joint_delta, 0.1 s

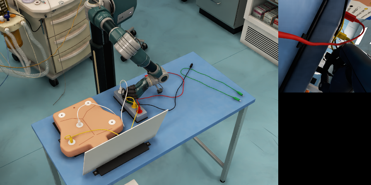R joints 89 19 -143 92 -89 114 -77, 352 -274 66, -82 -51 -26, 53 -85 -1, 0, tips 16 37 106, 18 58 109, 6 45 63, -10 44 56, -22 41 51. Torso joints 763. Base. Camera 1288 -1212 1340, -48 54 -69, 76 66 -1

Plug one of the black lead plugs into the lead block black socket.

R494495501488498496493500t505523484i505477481m500500499r500500500l500500500 B500500500
